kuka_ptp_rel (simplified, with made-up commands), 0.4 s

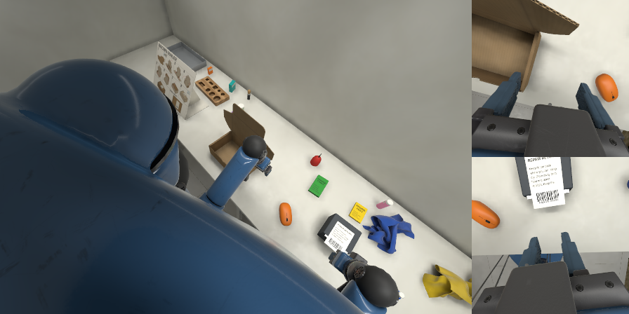R joints 0 -28 142 0 -99 0, 307 -218 187, 26 1 -97, 0 -100 -1, 35. L joints -1 -9 128 0 -105 1, 412 206 190, 26 0 -97, 0 -100 -1, 90. Torso joints 781. Base. Camera 80 38 890, 37 33 -87, 66 -75 0

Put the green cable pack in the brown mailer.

R: PTP_REL {A1 -0.49, A2 -0.29, A3 0.29, A4 -0.21, A5 0.08, A6 0.43}
L: PTP_REL {A1 0.29, A2 -0.26, A3 0.31, A4 0.15, A5 0.05, A6 -0.22}
SET_base({forward 13.6, left -46.6, turn_left 0.97})
